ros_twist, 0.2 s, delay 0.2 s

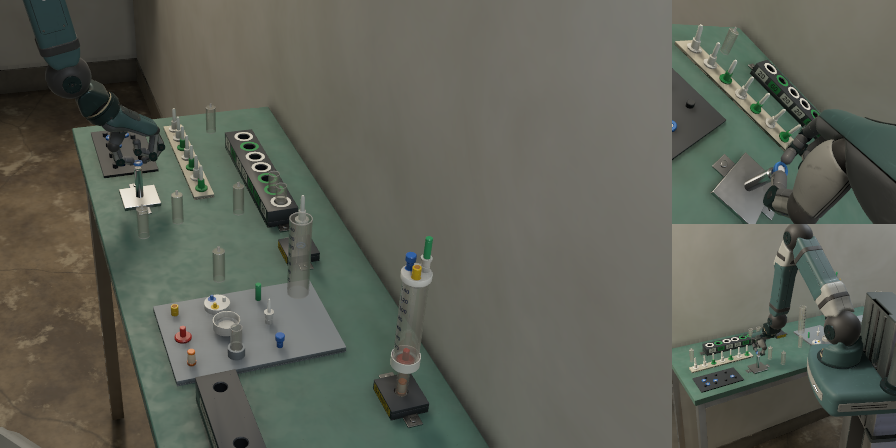R 284 -405 76, 0 0 -100, 45 -89 0, 5, tips 18 32 106, 18 60 108, 7 45 63. Base. Camera -1209 -820 980, 83 2 -56, 6 -100 6

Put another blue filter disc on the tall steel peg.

twist: {linear: {x: -0.002, y: 0.001, z: -0.014}, angular: {x: 0.00, y: 0.00, z: 0.00}}
gripper: {position: 0.000}
thumb: {thumb_x: -0.002, thumb_y: -0.010, thumb_z: 0.009}
index: {index_x: -0.003, index_y: 0.013, index_z: 0.008}
middle: {middle_x: 0.000, middle_y: 0.000, middle_z: 0.000}
cmd_vel: {linear: {x: 0.000, y: 0.000}, angular: {z: 0.00}}
